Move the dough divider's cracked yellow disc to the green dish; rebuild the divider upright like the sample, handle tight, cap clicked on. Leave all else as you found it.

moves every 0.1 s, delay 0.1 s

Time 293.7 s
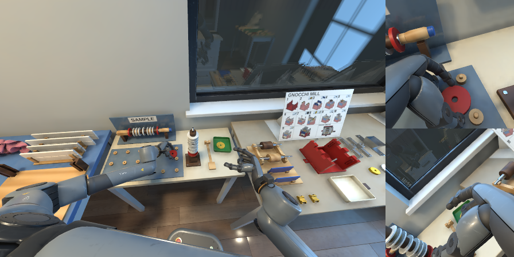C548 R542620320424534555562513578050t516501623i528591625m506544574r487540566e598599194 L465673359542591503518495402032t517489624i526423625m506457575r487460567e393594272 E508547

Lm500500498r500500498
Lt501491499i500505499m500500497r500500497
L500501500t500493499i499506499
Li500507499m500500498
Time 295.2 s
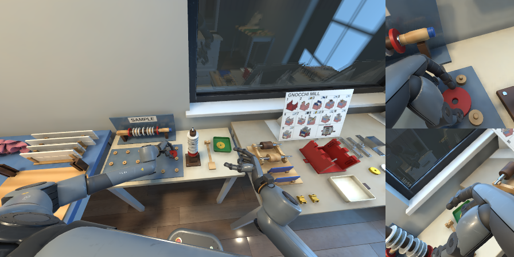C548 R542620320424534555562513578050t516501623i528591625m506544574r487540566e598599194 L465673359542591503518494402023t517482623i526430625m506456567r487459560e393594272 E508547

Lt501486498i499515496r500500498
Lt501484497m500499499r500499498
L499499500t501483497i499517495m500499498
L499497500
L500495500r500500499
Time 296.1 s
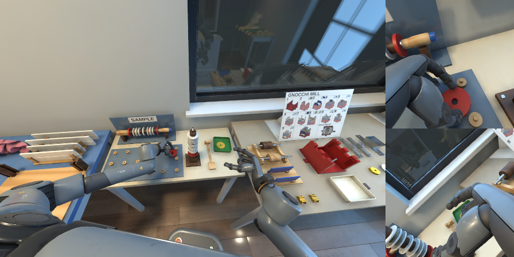C548 R542620320424534555562513578050t516501623i528591625m506544574r487540566e598599194 L465669359542591503518495402023t516482623i526430624m506455563r486457556e391592272 E508547

hold
hold
hold
L501494500
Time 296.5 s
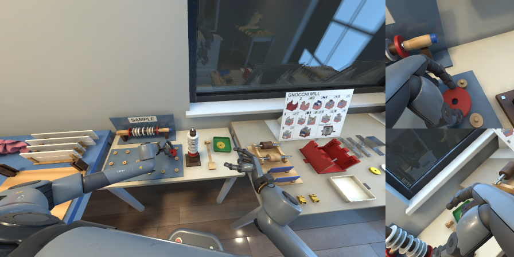C548 R542620320424534555562513578050t516501623i528591625m506544574r487540566e598599194 L465668359542591503518494402023t516483623i526430624m506455563r486457556e391592272 E508547

L501486499
L501473499e490483504
L502462499e488477506
L504455499t501492499i499508498e488475506
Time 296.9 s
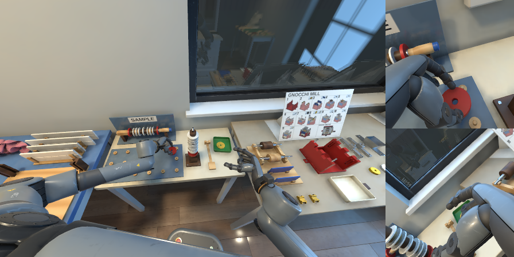C548 R542620320424534555562513578050t516501623i528591625m506544574r487540566e598599194 L465657359542591503518495402023t517483623i526430624m506455563r486457556e388585273 E508547

L504454498499499500500t501489499i499511498e489475505
L505452498t501487498i499513497e490474506
L505452497499499500500t502484497i499515496e491473506
L504452498t502482496i499517494e493473506
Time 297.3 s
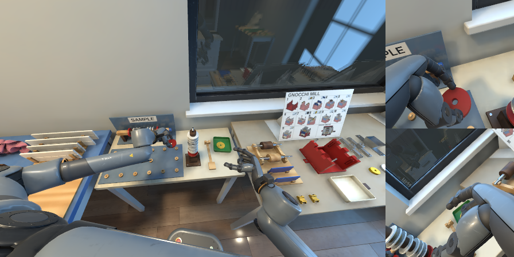C548 R542620320424534555562513578050t516501623i528591625m506544574r487540566e598599194 L467637358542591503520494402023t516482623i526430625m506455563r486457556e383574275 E508547

L504452498500499500500t502479496i498519494e494473505
L505451498
L505452498499499501500t503482497i499516495
L504452498t504481496i499518494
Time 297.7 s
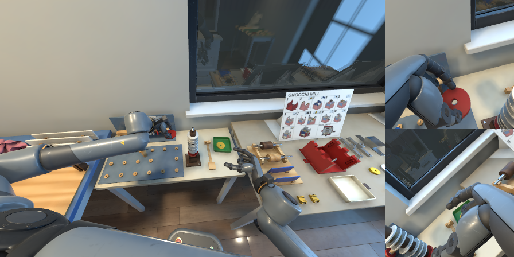C548 R542620320424534555562513578050t516501623i528591625m506544574r487540566e598599194 L469616357541591503522494403023t515482623i526430625m506455563r486457556e381563278 E508547

L505452498t504483497i499516495
L511457495500499500500t503481496i498518494
L519462492t502488498i499512497
L528478488t502485497i499514496
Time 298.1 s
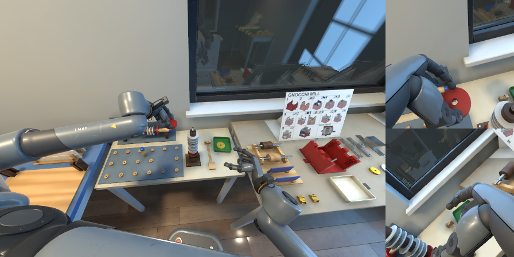C548 R542620320424534555562513578050t516501623i528591625m506544574r487540566e598599194 L473599355541591504523494403023t515482624i526430625m506455563r486457556e381557279 E508547

L534492485499499500500t502487498i499512497e515513523
L528500488t503485497i499514496
L518500493t502488498i499511497
L508500496t502490498i499510497
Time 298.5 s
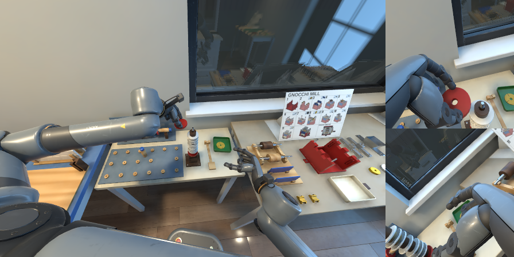C548 R542620320424534555562513578050t516501623i528591625m506544574r487540566e598599194 L484595350541591503524493403023t516482623i526430625m506455563r486457556e386561288 E508547

Lt502493499i500507498
hold
hold
L505501501500500501500
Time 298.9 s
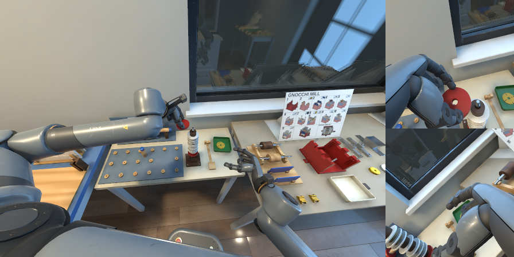C548 R542620320424534555562513578050t516501623i528591625m506544574r487540566e598599194 L486595349541591504524493403023t516483623i526430624m506455563r486457556e388562289 E508547

L511501502500500503500
L518501502500500504500
L522502502499500505500
L522504503499500505500
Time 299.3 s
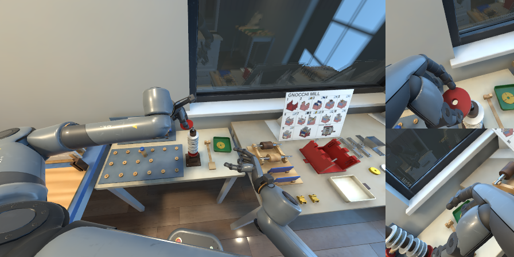C548 R542620320424534555562513578050t516501623i528591625m506544574r487540566e598599194 L491596350537593503524494403023t516483623i526430624m506455563r486457556e393565294 E508547

L518507502500500504500
L510510500
L503511500
L500510499500500500500
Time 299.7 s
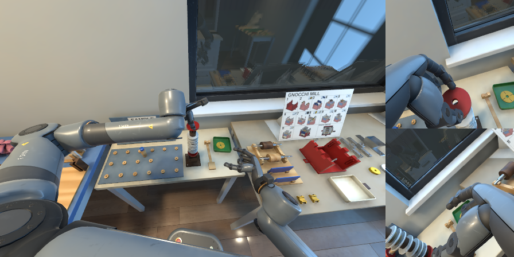C548 R542620320424534555562513578050t516501623i528591625m506544574r487540566e598599194 L497599351532595503524495403023t516483623i526430624m506455563r486457556e401568301 E508547

L499508500
L500508500
L500509500
L500508500
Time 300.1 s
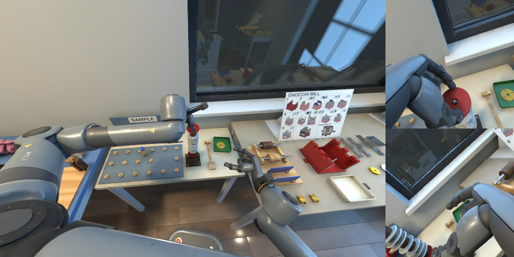C548 R542620320424534555562513578050t516501623i528591625m506544574r487540566e598599194 L497604351532595503524495403023t516483623i526430624m506455563r486457556e401570300 E508547

L499508500
L500507500
L500506500
hold
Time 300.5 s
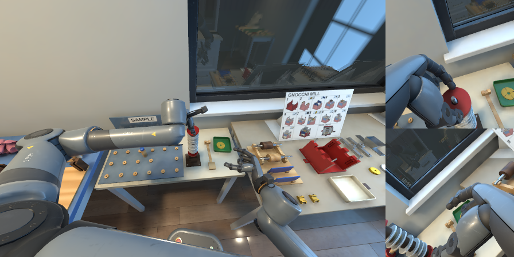C548 R542620320424534555562513578050t516501623i528591625m506544574r487540566e598599194 L497606351532595503524495403023t516483623i526430624m506455563r486457556e401571300 E508547

hold
hold
Lt501494499i500505499m500500501r500501501
L500500500t501498500i500499500m500501505r500502504
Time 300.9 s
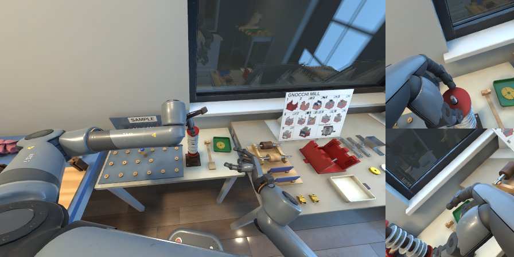C548 R542620320424534555562513578050t516501623i528591625m506544574r487540566e598599194 L497607351532595503524495403023t517483623i526430624m506455563r486457556e401572300 E508547

Lt501502500i501493500m500501509r500501507
Lt500504500i501491500m500499508r500502509
Lt500505500m500500506
Lm500500504
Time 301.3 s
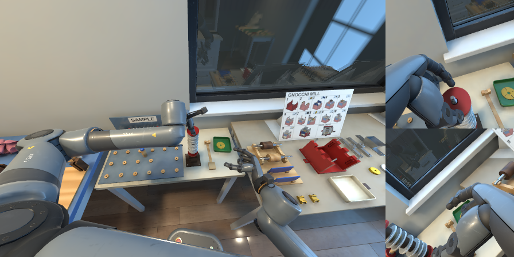C548 R542620320424534555562513578050t516501623i528591625m506544574r487540566e598599194 L497607351532595503524495403029t517485623i526423624m506456572r487459564e401572300 E508547

Lt500501500
Lm500500501
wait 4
L500496500e500495502
L500490500
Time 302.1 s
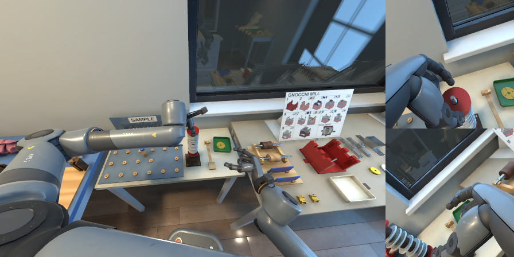C548 R542620320424534555562513578050t516501623i528591625m506544574r487540566e598599194 L497607351532595503524495403031t517487623i526421624m506456575r487460566e401572300 E508547

L493487499
L480488497
L467493497500500501500
L458500497
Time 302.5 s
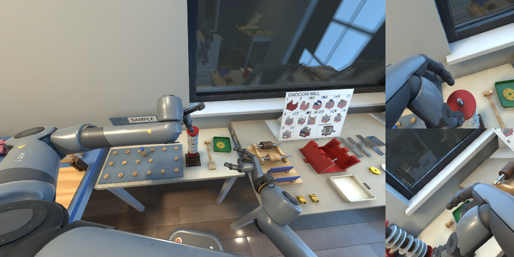C548 R542620320424534555562513578050t516501623i528591625m506544574r487540566e598599194 L491602350532595503525495403031t517487623i526421624m506456575r487460566e394566295 E508547

L453511499500501503500e469480467
L452523503499501506500e472478468
L452530506499501507500
L452534507500501508500
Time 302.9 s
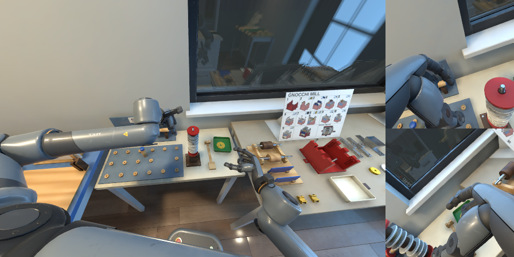C548 R542620320424534555562513578050t516501623i528591625m506544574r487540566e598599194 L474607350527596502524496403031t517487623i526421624m506456575r487460566e384560285 E508547

L451535506500501508500
L450535506499501508500
L451535506499501508500
L451536506500501509500
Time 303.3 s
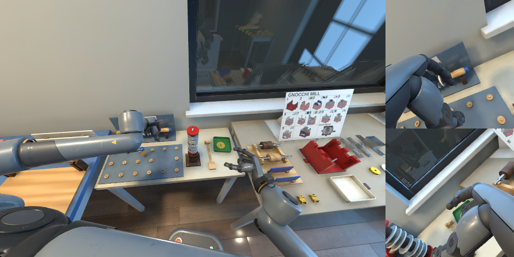C548 R542620320424534555562513578050t516501623i528591625m506544574r487540566e598599194 L452622353516599501522497403031t517487623i526421624m506456575r487460566e378554274 E508547

L452535506500501508500
L452534506500501508500
L461530505500501507500
L477524502e500505499
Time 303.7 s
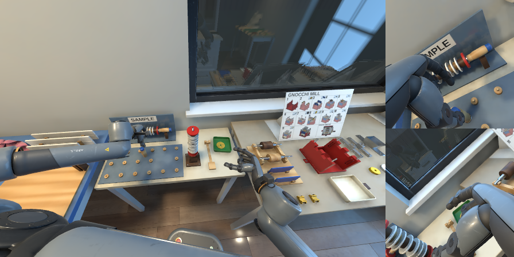C548 R542620320424534555562513578050t516501623i528591625m506544574r487540566e598599194 L428639356502600500520500402031t517487623i526421624m506456575r487460566e376555269 E508547

L490515501500500502500
hold
L500501500
hold
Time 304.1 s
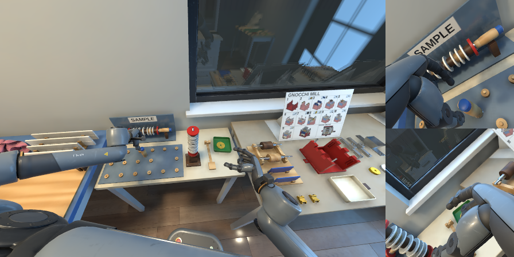C548 R542620320424534555562513578050t516501623i528591625m506544574r487540566e598599194 L423645356500600500520500402031t517487623i526421624m506456575r487460566e376556269 E508547

hold
Lt500501501i500499501
Lt500506501i501492502m500499511
Lt500515501i502483501m500488532
Lt500521499i502481500m500458546
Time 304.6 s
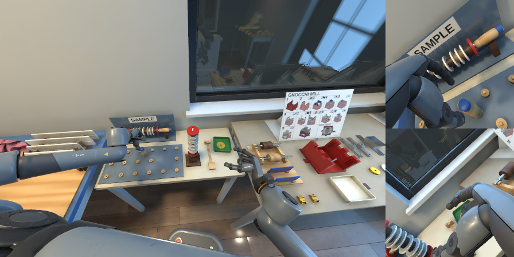C548 R542620320424534555562513578050t516501623i528591625m506544574r487540566e598599194 L423645356499600500520500402038t517490624i527415626m506456582r487460566e376556269 E508547

Lt500520497i502482497m500445536
Lm500451515
Lm500473502
hold
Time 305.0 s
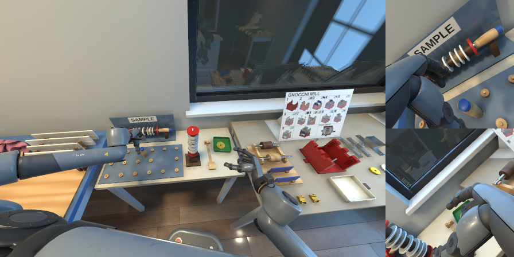C548 R542620320424534555562513578050t516501623i528591625m506544574r487540566e598599194 L423645356500600500520500402095t517511622i529396624m506404625r487460566e376556269 E508547

hold
hold
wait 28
L501507500t500492502i500505502m500501500
L501515500500500499500t500486502i499512502m500507500
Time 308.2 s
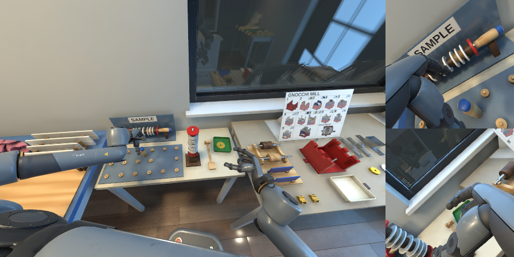C548 R542620320424534555562513578050t516501623i528591625m506544574r487540566e598599194 L423645356499600500520500402096t517513622i529394623m506394625r487460566e377557270 E508547

L501522499t500483502i499515501m500511500
L500525500t500487501m500511500
L500526500t500490500i499508499m500511500
L500524500t500489500i499511500m500511500
